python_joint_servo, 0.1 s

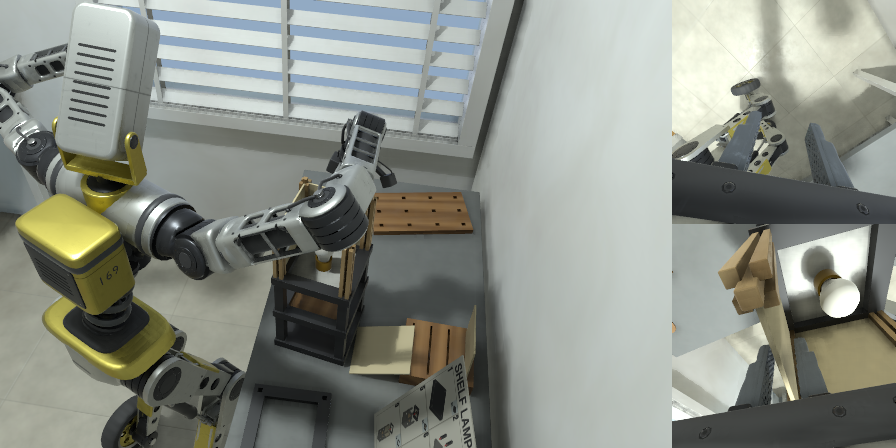R joints -14 126 18 106 -41 79 97, 367 -308 379, -7 25 -97, -97 -25 0, 22. L joints 107 78 -81 129 110 -108 -66, 299 300 355, -1 0 -100, 86 -50 -1, 46. Torso joints 390. Base. Camera -444 -797 1245, 61 36 -70, 55 -83 5
right.servo_j([-0.250, 2.195, 0.316, 1.854, -0.724, 1.387, 1.696])
right.gripper.move(0.022)
left.servo_j([1.871, 1.366, -1.412, 2.250, 1.920, -1.883, -1.152])
left.gripper.move(0.046)
torso.move(0.390)
base.move(0.000, 0.000, 0.000)

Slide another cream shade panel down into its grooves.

right.servo_j([-0.226, 2.216, 0.334, 1.818, -0.689, 1.438, 1.691])
